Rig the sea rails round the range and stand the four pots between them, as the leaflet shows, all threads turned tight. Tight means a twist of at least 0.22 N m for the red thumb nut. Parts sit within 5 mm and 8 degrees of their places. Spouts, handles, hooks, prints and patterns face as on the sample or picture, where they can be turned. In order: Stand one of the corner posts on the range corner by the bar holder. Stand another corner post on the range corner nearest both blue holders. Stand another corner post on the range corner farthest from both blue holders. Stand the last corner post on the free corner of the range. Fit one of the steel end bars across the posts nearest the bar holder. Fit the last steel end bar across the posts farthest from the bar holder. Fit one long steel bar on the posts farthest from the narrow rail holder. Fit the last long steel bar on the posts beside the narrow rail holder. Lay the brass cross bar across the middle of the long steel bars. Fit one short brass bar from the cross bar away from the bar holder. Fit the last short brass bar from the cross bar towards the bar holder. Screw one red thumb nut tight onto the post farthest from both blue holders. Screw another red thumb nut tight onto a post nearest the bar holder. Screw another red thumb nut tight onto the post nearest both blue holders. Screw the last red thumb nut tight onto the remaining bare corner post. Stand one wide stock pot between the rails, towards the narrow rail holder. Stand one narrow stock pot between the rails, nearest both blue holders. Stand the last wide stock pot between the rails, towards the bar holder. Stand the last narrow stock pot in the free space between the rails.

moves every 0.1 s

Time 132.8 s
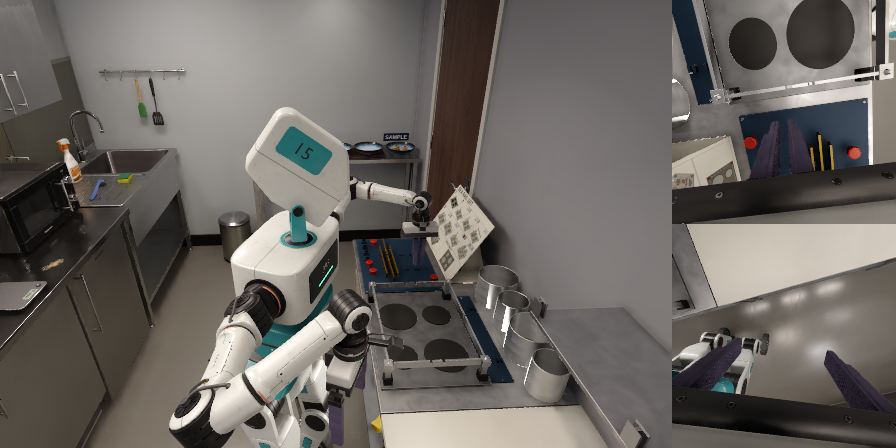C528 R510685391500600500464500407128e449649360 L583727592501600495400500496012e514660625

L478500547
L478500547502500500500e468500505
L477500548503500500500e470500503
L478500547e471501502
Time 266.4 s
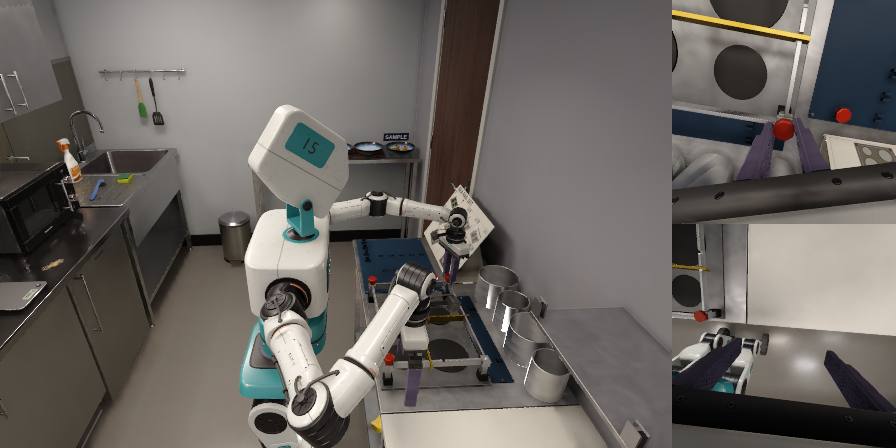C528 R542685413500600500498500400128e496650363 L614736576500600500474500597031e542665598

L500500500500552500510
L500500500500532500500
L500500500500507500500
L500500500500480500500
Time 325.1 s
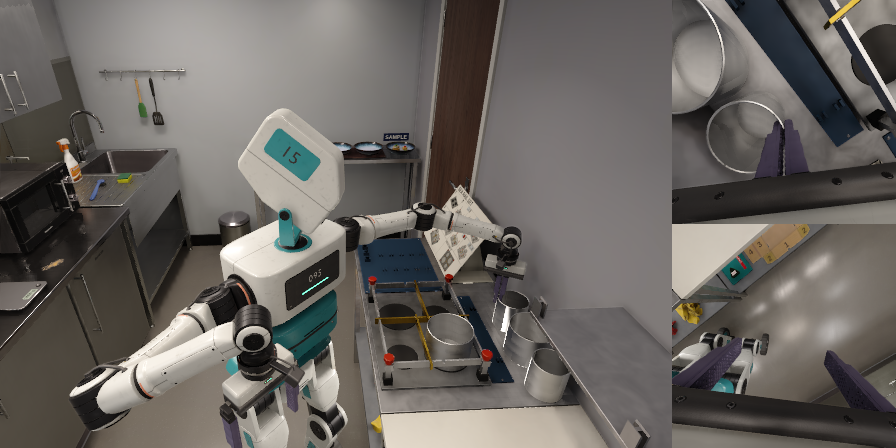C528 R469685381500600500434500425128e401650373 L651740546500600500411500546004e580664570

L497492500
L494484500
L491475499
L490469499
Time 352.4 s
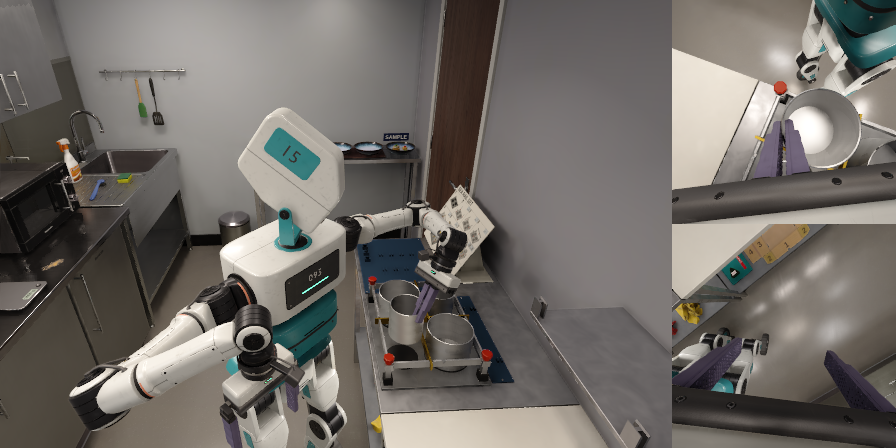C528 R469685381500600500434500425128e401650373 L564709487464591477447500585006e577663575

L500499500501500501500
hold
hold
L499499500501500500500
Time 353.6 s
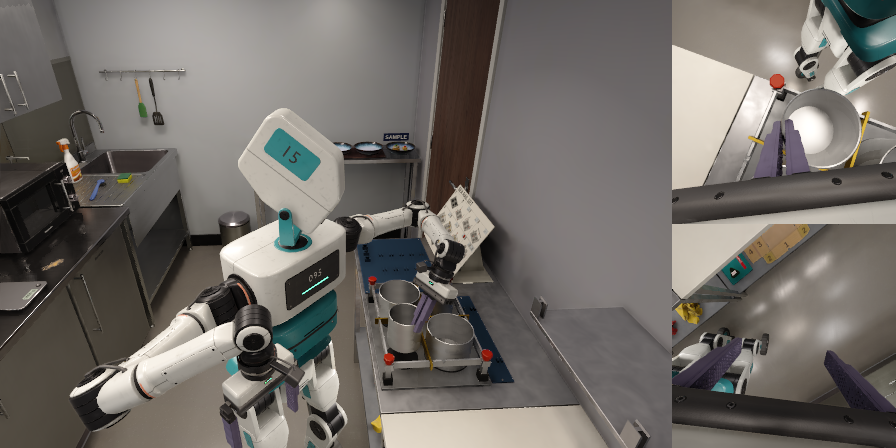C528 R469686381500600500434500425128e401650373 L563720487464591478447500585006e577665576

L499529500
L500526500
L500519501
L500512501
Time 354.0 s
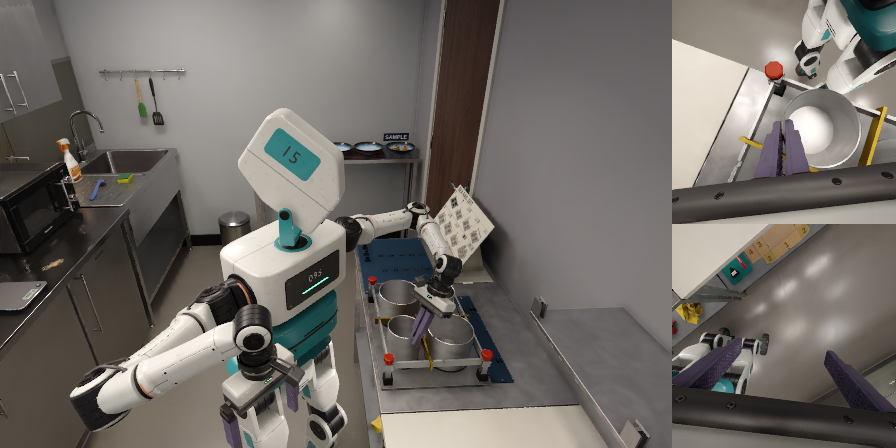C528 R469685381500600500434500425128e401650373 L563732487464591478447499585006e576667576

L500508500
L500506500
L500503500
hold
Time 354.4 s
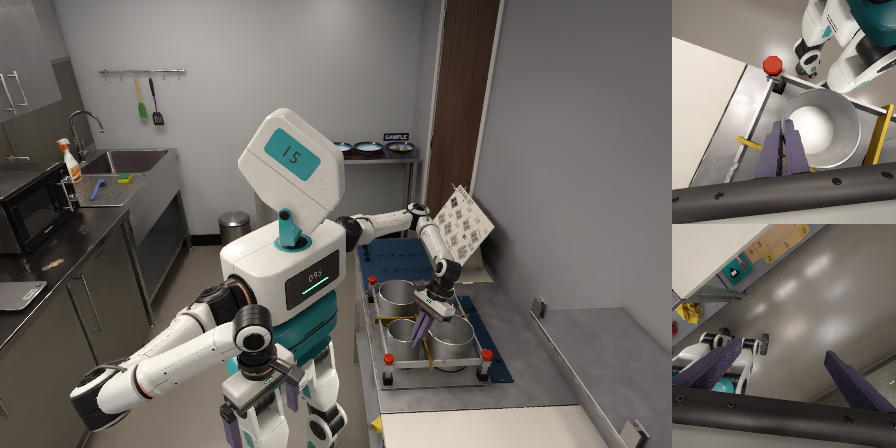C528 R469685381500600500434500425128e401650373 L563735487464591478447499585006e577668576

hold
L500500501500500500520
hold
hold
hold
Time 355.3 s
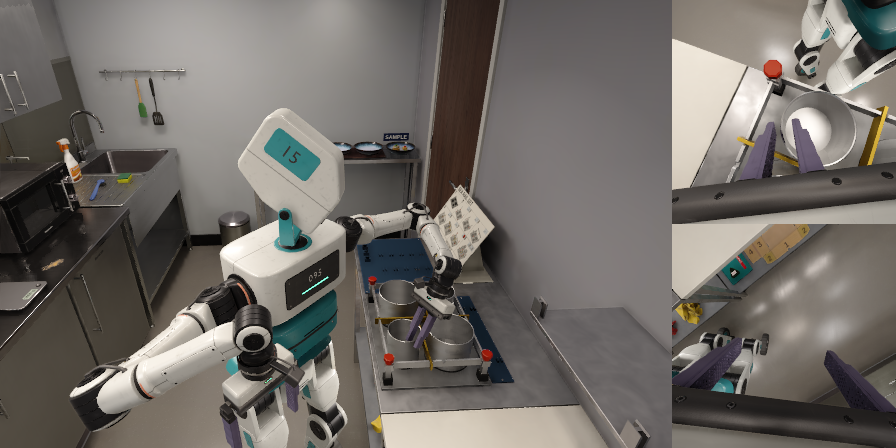C528 R469685381500600500434500425128e401650373 L563732487464591478447499585026e576667576

L501469500500500500540
L500463500500500500540
L500461500500500500540
L500469500500500500540
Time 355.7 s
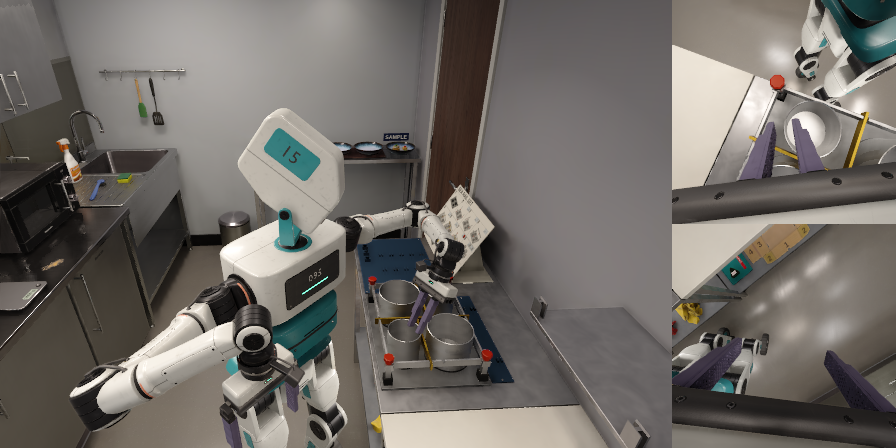C528 R469685381500600500433500425128e401650373 L563716487465591478447500585026e577664576

L500480500500500501540
L499490500500500501533
hold
hold
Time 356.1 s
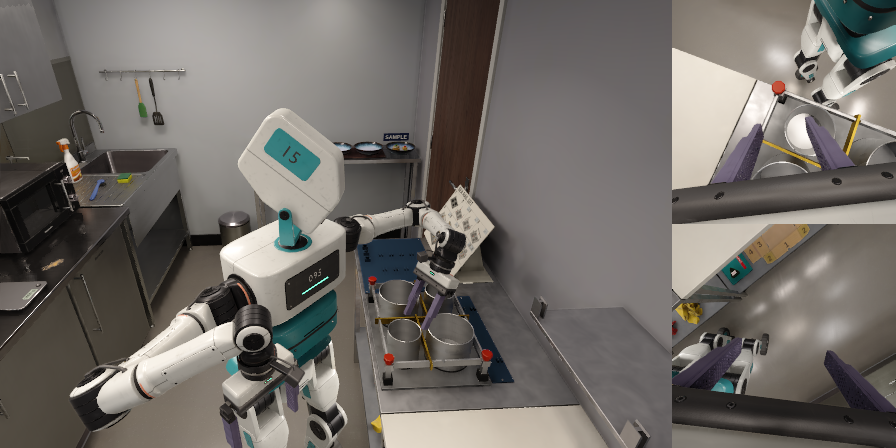C528 R469685381500600500434500425128e401650373 L563710488464591478446499584066e577663575

hold
hold
hold
hold
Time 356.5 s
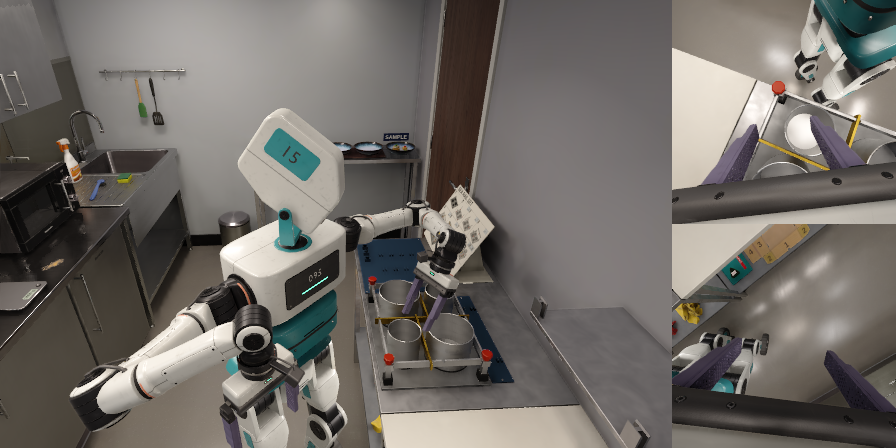C528 R469685381500600500434500425128e401650373 L563710487464591478447499584080e577663575

hold
hold
hold
hold
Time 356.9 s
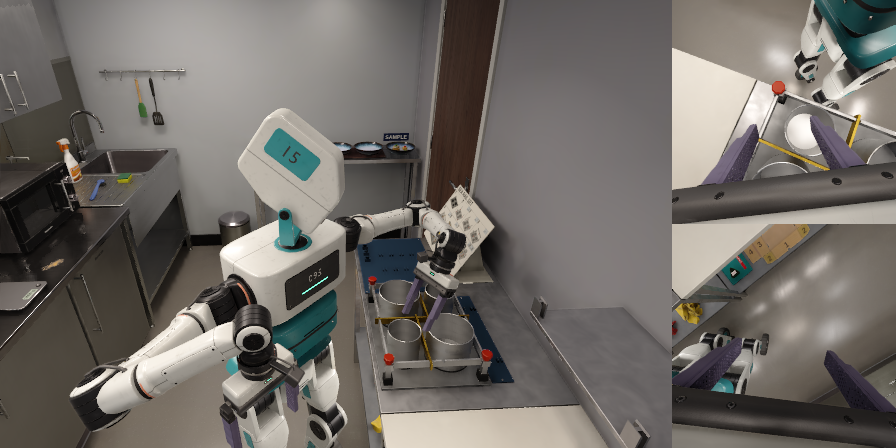C528 R469685381500600500434500425128e401650373 L563710487464591478447499584080e577663575

hold
hold
hold
hold
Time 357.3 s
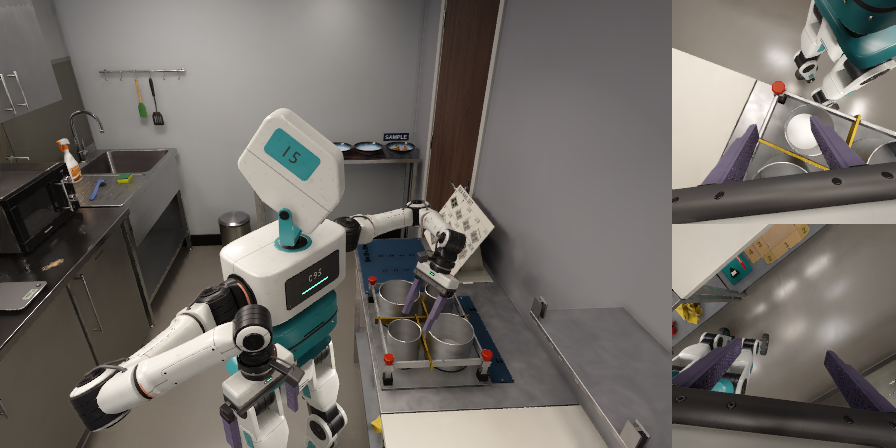C528 R469685381500600500434500425128e401650373 L563710487464591478447499584080e577663575

done
